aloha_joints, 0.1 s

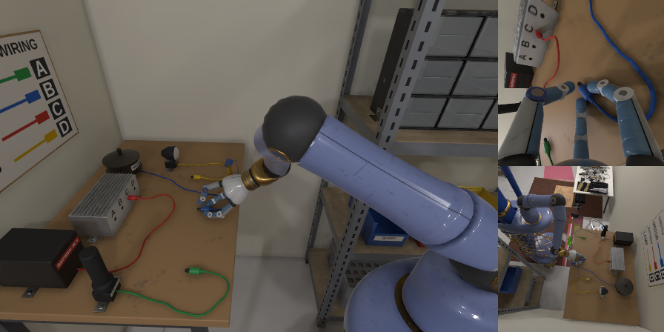R joints 12 61 -48 108 122 73 47, 549 -324 23, 80 4 -59, -59 -2 -81, 24, tips 0 -19 147, 17 10 147, -17 10 147. Torso joints 484. Base. Camera 414 253 552, 1 -83 -55, -100 -3 2
[0.216, 1.064, -0.839, 1.889, 2.135, 1.269, 0.823, 0.17, 0.000, -0.019, 0.147, 0.017, 0.010, 0.147, -0.017, 0.010, 0.147, 0.484, 0.000, 0.000, 0.000]

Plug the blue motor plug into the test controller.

[0.217, 1.074, -0.829, 1.887, 2.151, 1.263, 0.813, 0.11, 0.000, -0.016, 0.147, 0.014, 0.009, 0.147, -0.014, 0.008, 0.147, 0.484, 0.000, 0.000, 0.000]
